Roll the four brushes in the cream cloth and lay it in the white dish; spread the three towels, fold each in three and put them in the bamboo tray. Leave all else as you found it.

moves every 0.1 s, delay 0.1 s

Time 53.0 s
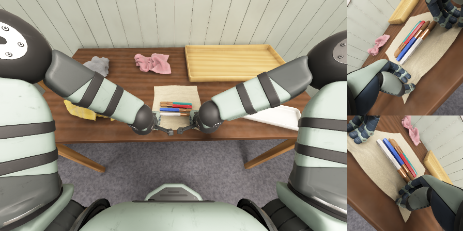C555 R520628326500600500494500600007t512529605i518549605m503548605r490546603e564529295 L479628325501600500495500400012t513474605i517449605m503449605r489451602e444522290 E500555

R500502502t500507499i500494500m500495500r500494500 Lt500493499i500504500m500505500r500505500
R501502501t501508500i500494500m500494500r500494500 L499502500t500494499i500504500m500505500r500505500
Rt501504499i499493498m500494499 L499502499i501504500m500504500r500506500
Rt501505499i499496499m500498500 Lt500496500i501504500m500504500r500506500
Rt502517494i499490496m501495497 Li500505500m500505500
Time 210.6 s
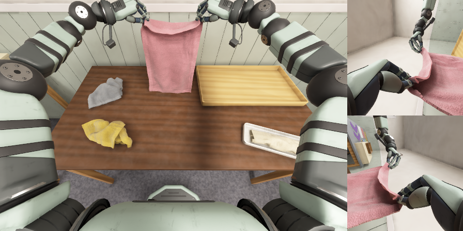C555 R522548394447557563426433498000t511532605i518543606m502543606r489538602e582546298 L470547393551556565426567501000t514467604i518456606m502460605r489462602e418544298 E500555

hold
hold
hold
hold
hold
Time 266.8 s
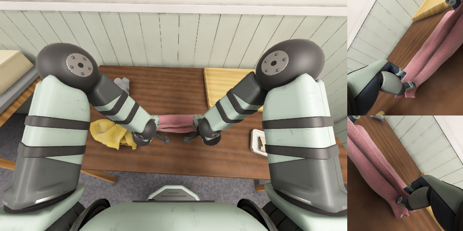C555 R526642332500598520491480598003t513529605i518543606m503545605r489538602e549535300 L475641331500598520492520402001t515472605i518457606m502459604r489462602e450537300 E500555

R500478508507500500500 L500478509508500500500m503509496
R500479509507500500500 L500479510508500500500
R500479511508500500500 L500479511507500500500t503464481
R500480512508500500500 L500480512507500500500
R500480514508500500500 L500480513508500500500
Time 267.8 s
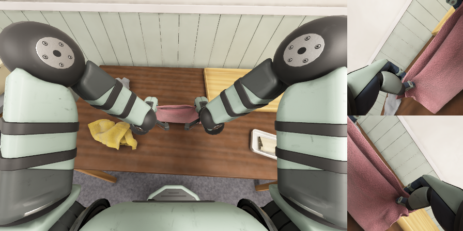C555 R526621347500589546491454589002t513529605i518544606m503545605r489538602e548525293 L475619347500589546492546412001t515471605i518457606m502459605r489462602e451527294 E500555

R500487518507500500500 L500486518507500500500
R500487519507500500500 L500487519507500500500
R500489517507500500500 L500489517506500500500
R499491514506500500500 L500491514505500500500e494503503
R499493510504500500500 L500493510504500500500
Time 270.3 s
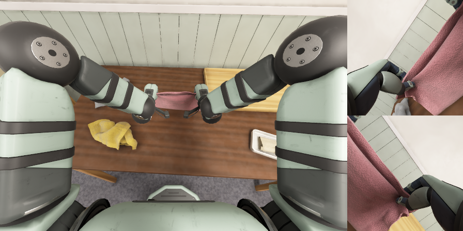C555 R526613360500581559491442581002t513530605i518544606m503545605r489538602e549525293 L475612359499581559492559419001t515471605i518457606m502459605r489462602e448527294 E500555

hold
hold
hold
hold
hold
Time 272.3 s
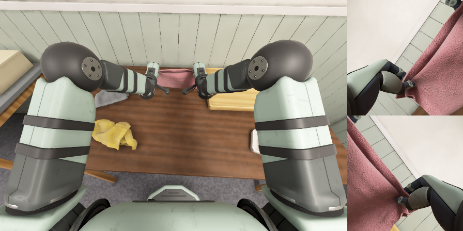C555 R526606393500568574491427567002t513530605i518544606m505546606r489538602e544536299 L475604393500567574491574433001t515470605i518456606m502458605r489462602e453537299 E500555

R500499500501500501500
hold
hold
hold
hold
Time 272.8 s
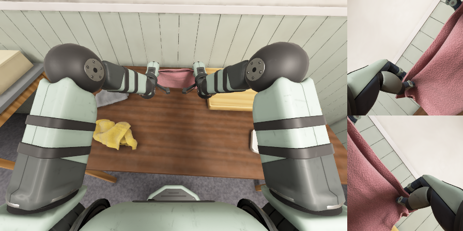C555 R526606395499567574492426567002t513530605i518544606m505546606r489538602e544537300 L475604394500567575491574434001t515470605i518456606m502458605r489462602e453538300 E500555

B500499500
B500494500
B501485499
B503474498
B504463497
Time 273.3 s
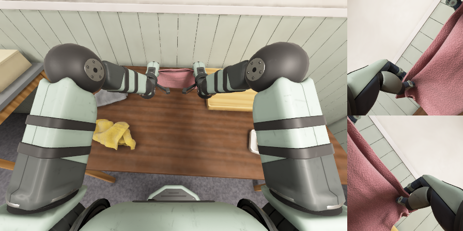C555 R526605395500567574491426567002t513530605i518544606m505546606r489538602e545537300 L476604394500567575492574434001t515470605i518456606m502458605r489462602e453538300 E500555

B504454497
B504447496
B505441496
B506438495
B506434495
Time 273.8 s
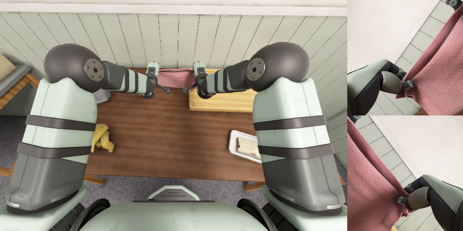C555 R526606395499567574492426567002t513530605i518544606m505546606r489538602e541537300 L475604394500567575492574434001t515470605i518456606m502458605r489462602e450538300 E500555

B506432495
B506433496
L501499498 B506436496
B505441496
B504446496
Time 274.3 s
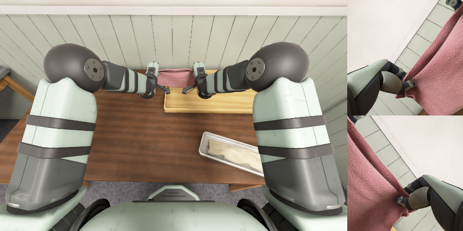C555 R525606395499567574492426567002t513530605i518544606m505546606r489538602e540537300 L475604394500567575491574434001t515470605i518456606m502458605r489462602e449538299 E500555

B504454496
B504463497
B503472498
B501482499
hold
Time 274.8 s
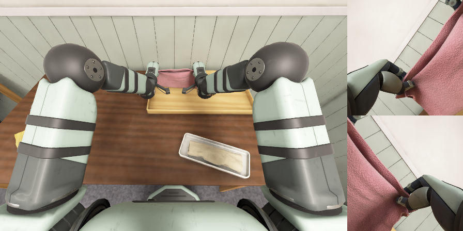C555 R525606394499567574492426567002t513530605i518544606m505546606r489538602e542537300 L475604394499567574491574433001t515470605i518456606m502458605r489462602e450538300 E500555

hold
hold
hold
hold
hold
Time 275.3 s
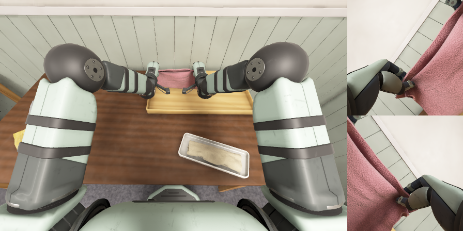C555 R526606395500567574492426567002t513530605i518544606m505546606r489538602e545537300 L475604394500567575492574434001t515470605i518456606m502458605r489462602e454538300 E500555

hold
hold
hold
hold
hold
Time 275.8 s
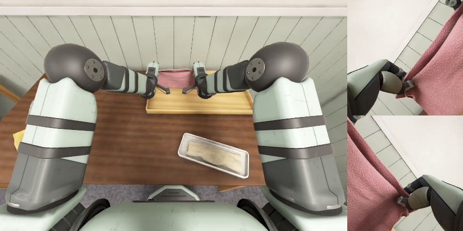C555 R526606395499567574492426567002t513530605i518544606m505546606r489538602e544537300 L475604394500567575492574434001t515470605i518456606m502458605r489462602e453538300 E500555

R501499501 L501499501
R501499504 L501499504
R501500509501500500500 L501500509501500500500
R501501513502500500500 L502501513
R502501517 L503502517502500500500
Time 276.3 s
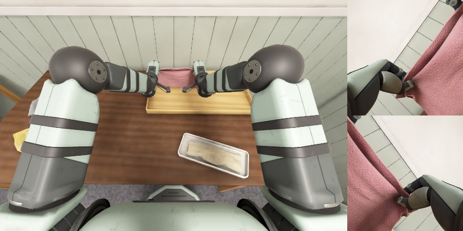C555 R526606398499566575492426566002t513530605i518544606m505546606r489538602e544538301 L476604397500566575492575434001t515470605i518456606m502458605r489462602e453539301 E500555

R503502519502500500500 L503502519502501500500
R502503519502500500500 L503503519502501500500
R502504519503500499500 L502503518502500500500
R501504518 L502504518502500500500
R501504517502500500500 L501505517502500500500
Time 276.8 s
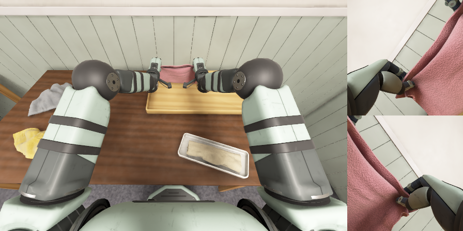C555 R527608408500564577491423563002t513530605i518544606m505546606r489538602e543547304 L477606408500564577491577436001t515470605i518456606m502458605r489462602e456548304 E500555

R501506518503501500500 L501506518503500500500
R501508519 L500508518503500500500
R500510519503500500500 L500511519
R500511517 L500512518502500500500
R501514513503500500500 L501513514503501500500
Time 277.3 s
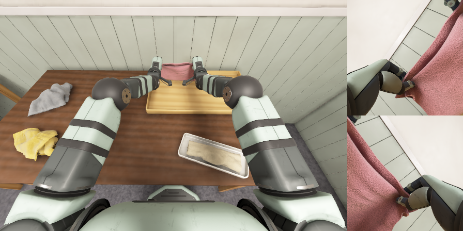C555 R527612419500561579491421560002t513530605i518544606m505546606r489538602e542560308 L477611418500561579491579439001t515470605i518456606m502458605r489462602e458562307 E500555

R501514511 L500514510503500500500
R500516507 L500516506
R500518503500500500500 L499518503500500500500
R500519498498500500500 L499518498498500500500
R500518495496500500500 L499517494496500500500
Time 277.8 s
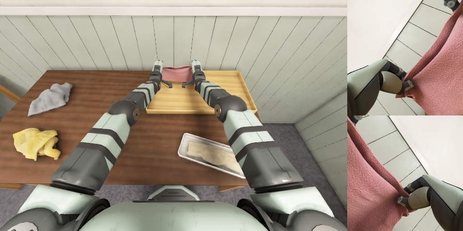C555 R527622424500560580491420560002t513530605i518544606m505546606r489538602e542579309 L477621424500560580491580440001t515470605i518456606m502458605r489462602e459583307 E500555

R500516490495500500500 L500516490495500500500
R500516486494500500500 L499516486494500500500
R500514485493500500500 L498514484493500500500
R500514485493500500500 L498514484493500500500
R500515484493500500500 L499515484493500500500
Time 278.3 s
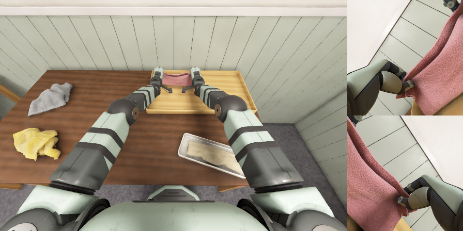C555 R527631420500568573491427568002t513530605i518544606m505546606r489538602e542579309 L477630419500568573491573432001t515470605i518456606m502458605r489462602e458581307 E500555

R500515484493500500500 L499515484492500500500
R500514485492500500500 L499514485492500500500
R500513486492500501500 L500513486492500500500
R500512487492500501500 L500512486492500500500
R500512487492500500500 L499512487492500500500
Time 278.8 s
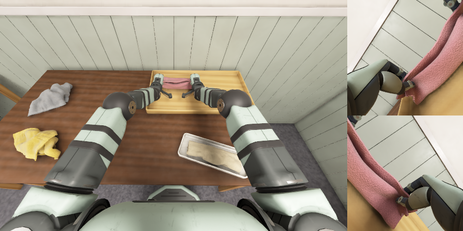C555 R527640412500578563491437577002t513530605i518544606m505545605r489538602e542573309 L477639412500578563491563422001t515471605i518456606m502458605r489462602e458575308 E500555

R500511489492500500500 L499511490492500500500
R500510492492500500500 L500510492492500500500
R500507495493500500500 L500507494493500500500
R500506496494500500500 L500506496494500500500
R500504498496500500500 L500503498496500500500
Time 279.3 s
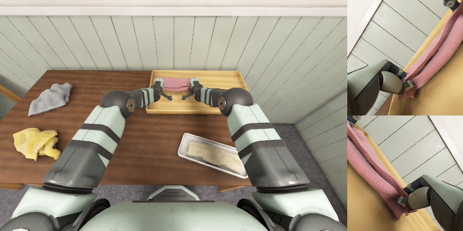C555 R527646408500586552491449585002t513530605i518544606m505545605r489538602e543571309 L477645408500586552491551415001t515471605i518456606m502458605r489462602e457573308 E500555

R500502498497500500500 L500502498497500500500
hold
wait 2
R500499499
hold
R500499500 L500499500
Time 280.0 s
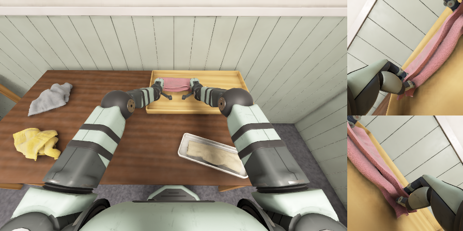C555 R527647408500587548491452587002t513529605i518544606m505545605r489538602e543572309 L477646408500588548491548413001t515471605i518456606m502458605r489462602e457574308 E500555

R500499501501500500500 L500499501501500500500
R500500503502500500500 L500500503502500500500
R500500505503500500500 L500500505503500500500
R500500508503500500500 L500500506503500500500
R501500509503500500500 L500499507503500500500
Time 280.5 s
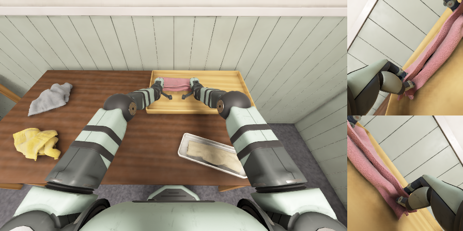C555 R527647411500586551491449586002t513529605i518544606m505545605r489538602e542575309 L477646410500586551491551414001t515471605i518456606m502458605r489462602e458577308 E500555

R501500509504500500500 L500500508504500500500
R501500509504501500500 L499500508504500500500
R500500508503501500500 L499500507504500500500
R500499506503500500500 L499499505503500500500
R500499503 L500499502502500500500
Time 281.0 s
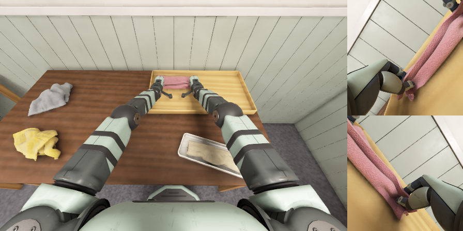C555 R527647417500583556492444583002t513530605i518544606m505545605r489538602e542586308 L477646416500583556491556418001t515471605i518456606m502458605r489462602e459588306 E500555

R501499500502500500500 L500498500
L500498497501500500500
L499498496
Le499503499
hold
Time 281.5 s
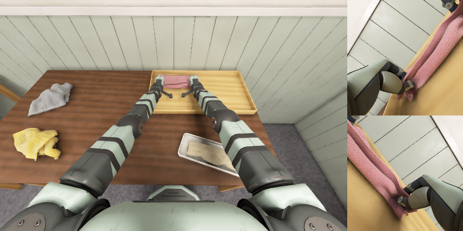C555 R527648418500582557492443582002t513530605i518544606m505545605r489538602e542593306 L478647417500582557491557418001t515471605i518456606m502458605r489462602e460598303 E500555

hold
hold
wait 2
R501498495499500500500t504532484i498480490m499492496r501499498 L498498496499500500500t502468483i497521489m502508495r500498501e497488505
R501497494497500500500t501515494i499495497m499503499r500508501 L498497494497500500500t499485494i499506497m501496499r500492501e495475510
R501497493496500500500t500493499i500513500m499513500r499521501 L498496493496500500500t498507499i500487500m500482501r500480501e495474508
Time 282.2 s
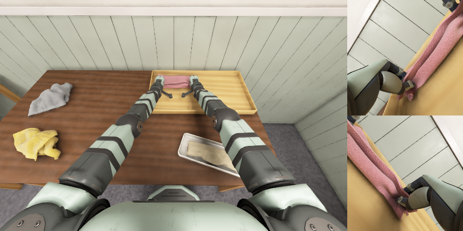C555 R527647418500582557492443582003t513530605i518544606m504545605r489539602e542591307 L477646417500583556491556418001t515471605i518456606m503458605r489461603e460597304 E500555

R500498492495500500500t500485500i500519500m499517500r500524501 L499497491495500500500t497515500i499481500m500479500r499478501
R500497491494500500500t500482500i500519498m499517500r501515499 L499497491494500500500t497518500i499480498m501482499r501485500
R500496491492500500500i500512498m500509500r502509499 L499496491493500500500t499512500i500488499m501492499r501492499
R501496491492500500500t500495500i500503499m500503500 L499497490492500501500t500504500i500497499m500498500r501496499
R500498490492500500500m500499500r500502500 L499498490491500501500i500501500r500497499
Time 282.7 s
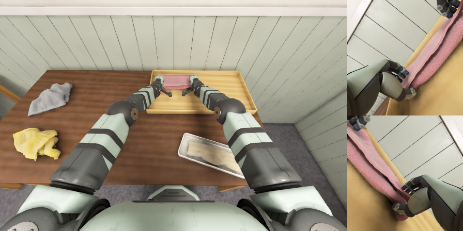C555 R527647414500588547492453588039t513513604i518566604m503565605r490563602e542582309 L477646413500588547491547412039t512486604i518435605m504435605r490438603e458583307 E500555

R500498490491500500500t500501500 L500498490490500500500t500499500
R500498489490500500500 L500498489490500500500
R500497489490500500500t500501500 L499497489490500500500
R500497488490500500500 L499497488490500500500
R500497487490500500500 L499497487491500500500
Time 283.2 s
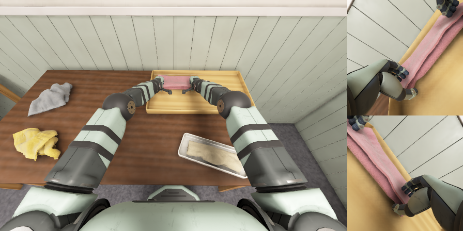C555 R527647409500595531492469595038t513514604i518564605m503564605r489565602e542574309 L477645408500595531491531405037t513486604i517436605m503435605r490436602e457576308 E500555

R500496486492500500500 L499497486492500500500
R500495485493500500500 L499495485493500500500
R500493484495500500500 L499493484494500500500
R499489484497500500500 L499489484
R499485483 L500485483
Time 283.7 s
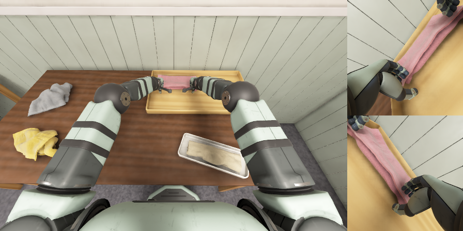C555 R528645402500598519492481598037t513514604i518564605m503564605r489565602e543565309 L477643401500598518491518402037t513486604i517436605m503435605r490436602e456567308 E500555

R500478482 L500478482
R500473481 L499473481
R500470481 L499470481
R500472482 L500472482
R500482488 L500482489
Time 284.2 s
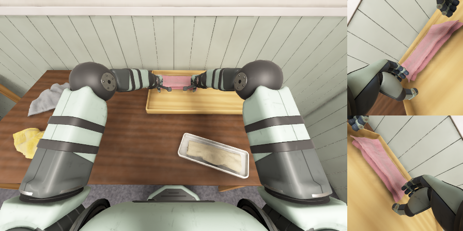C555 R528631392500598519492481598037t513514604i518564605m503564605r489565602e545545304 L477630391500598519491519402037t513486604i517436605m503435605r490436602e452546304 E500555

R500493495 L499493496
hold
hold
hold
hold
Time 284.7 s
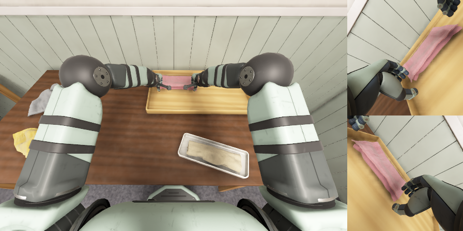C555 R528630391500598518492482598037t513514604i518564605m503564605r489565602e545543303 L477628390500598518491518402037t513486604i517436605m503435605r490436602e452545303 E500555

R500498498 L500498497
R500498498
hold
hold
hold
R500498495500499500500t500499500i500501500m500501500r500501500 L499498496500501500500t500499500i500501500m500501500r500501500
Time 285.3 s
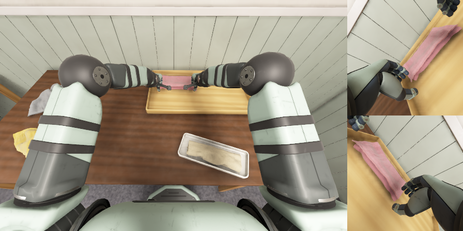C555 R528629391500598518492482598037t513514604i518564605m503564605r489565602e545543303 L477628390500598518491518402037t513486604i517436605m503435605r490436602e452544303 E500555

R501497490499497500500 L498497493499503500500t500495500i500502500m500502500
R503496481498495499500 L496496488498506501500t500499500i500501500m500501500
R505495473498493499500m500501500 L495495483498509501500
R507493466498492499500 L493494480498511501500
R507492461497490499500 L492493477497513501500
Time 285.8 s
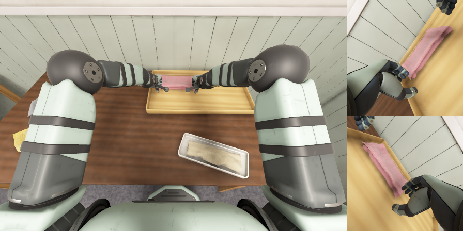C555 R529628384500599516485484598039t513514604i518565605m503565605r489565602e547537300 L476627386500599516483516403034t513484604i517437605m503437605r490436602e449541302 E500555

R507493460496489499500 L492493476496514501500e479488494
R507493460496490499500 L492494476496513501500
R507493461496490499500 L492494477497513501500
R507493460496490500500 L491494476497513501500
R507494460496490500500 L492493476496513501500
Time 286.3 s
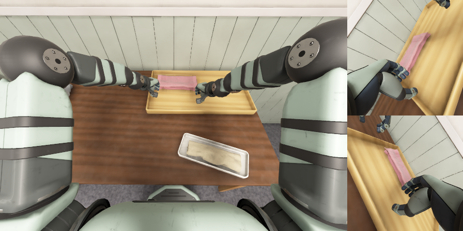C555 R532625364499599510467490594039t513514604i518565605m503566605r489565602e555525292 L472625374502599510460510409034t513485604i517437605m503437605r490436602e439533298 E500555

R507493460496489499500 L492493476496514502500
R507493460496489499500 L492494476497514502500
R507493461496490499500 L492494477497513501500
R506494465497491499500 L493494479496512501500
R505495469497492499500 L494495481497510501500
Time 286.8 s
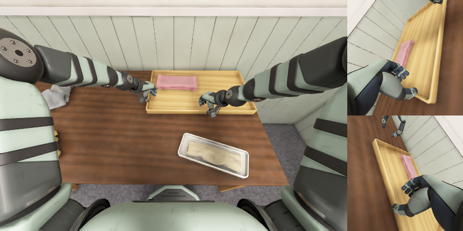C555 R536622343499600503450497587039t513514604i518565605m503566605r489565602e562516283 L468621362501600504439504421034t513485604i517437605m503437605r490436602e432527293 E500555

R504496478498494499500 L496496487498507501500
R503497486 L497498491499505500500
R502499494499499500500
hold
hold
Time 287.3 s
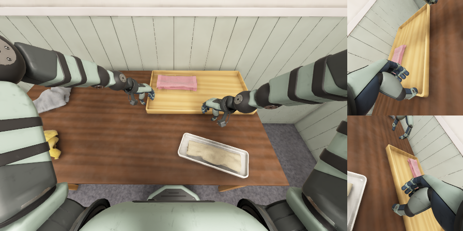C555 R538620333500600500443500582039t513514604i518565605m503566605r489565602e566513278 L466620356500600501429501429034t513485604i517437605m503437605r490436602e429525290 E500555

hold
hold
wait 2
R500500500 L500500500
hold
hold
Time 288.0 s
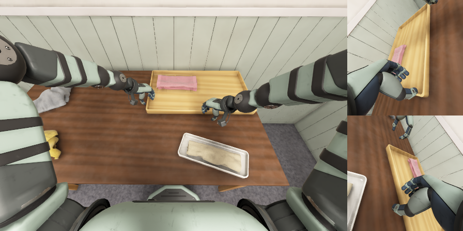C555 R538620334500600500443500582039t513514604i518565605m503566605r489565602e566513278 L466620356500600500429501429034t513485604i517437605m503437605r490436602e429525290 E500555

hold
hold
B499503499
B498507499
B496513498
L498499498500500500500 B495519497
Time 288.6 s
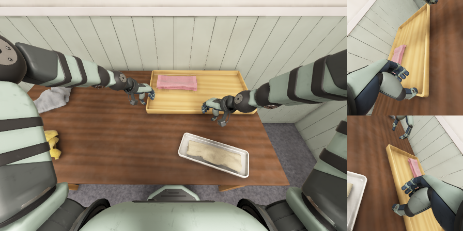C555 R538620334500600500443500582039t513514604i518565605m503566605r489565602e565513278 L465620356500600500429500429034t513485604i517437605m503437605r490436602e428526290 E500555

B493525496
B492530496
B491534495
B489539494
B488544493
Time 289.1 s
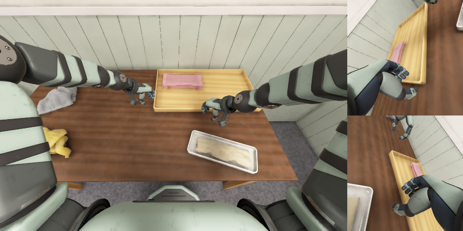C555 R538620334500600500443500582039t513514604i518565605m503566605r489565602e565513278 L465620356500600500429500429034t513485604i517437605m503437605r490436602e429525290 E500555

R498499498 B487548493
B486552493
B485556492
B484559491
B483563490
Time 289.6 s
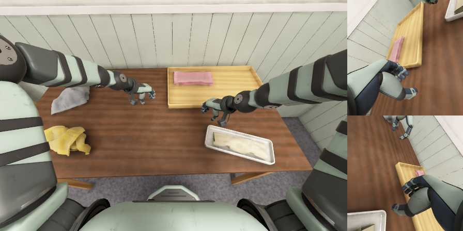C555 R538620334500600500443500582039t513514604i518565605m503566605r489565602e565513278 L466620356500600500429500429034t513485604i517437605m503437605r490436602e429525290 E500555

B482566490
B482567490
B481570490
B481572489
B480574489
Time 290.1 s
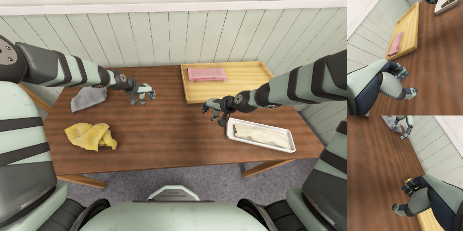C555 R538620334500600500443500582039t513514604i518565605m503566605r489565602e566513278 L466620356500600500429500429034t513485604i517437605m503437605r490436602e429525290 E500555

B480574489
B480574489
B480574488
B480574489
B481572489
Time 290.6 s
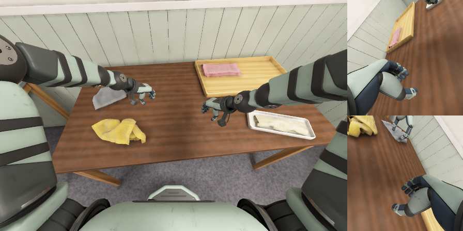C555 R538620334500600500443500582039t513514604i518565605m503566605r489565602e566513278 L466620356500600500429500429034t513485604i517437605m503437605r490436602e429526290 E500555

B481571489
B481569490
B482567490
B483564490
B483562490
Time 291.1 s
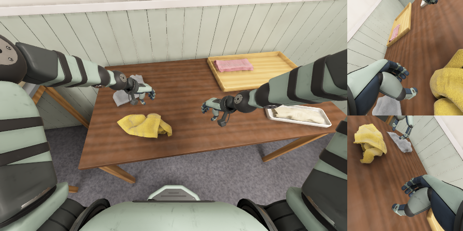C555 R538620334500600500443500582039t513514604i518565605m503566605r489565602e566513278 L466620356500600500429500429034t513485604i517437605m503437605r490436602e430526291 E500555

B484558492
B485556492
B486551492
B487546493
B489542494
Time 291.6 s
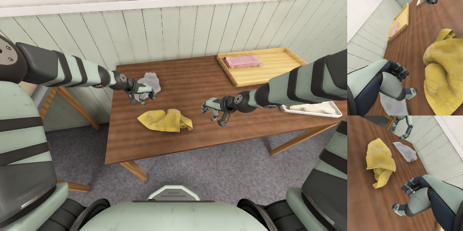C555 R538620334500600500443500582039t513514604i518565605m503566605r489565602e566513278 L466620356500600500429500429034t513485604i517437605m503437605r490436602e430526291 E500555

B490538494
B491533495
B492527496
B494522497
B495517497
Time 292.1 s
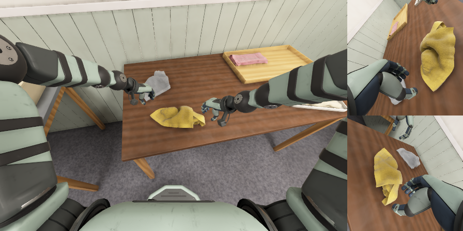C555 R538620334500600500443500582039t513514604i518565605m503566605r489565602e566513278 L466620356500600500429500429034t513485604i517437605m503437605r490436602e430526290 E500555

B497512498
hold
hold
hold
hold
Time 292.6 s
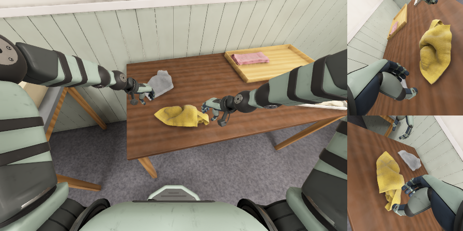C555 R538620334500600500443500582039t513514604i518565605m503566605r489565602e566513278 L466620356500600500429500429034t513485604i517437605m503437605r490436602e430526291 E500555

hold
hold
hold
hold
hold
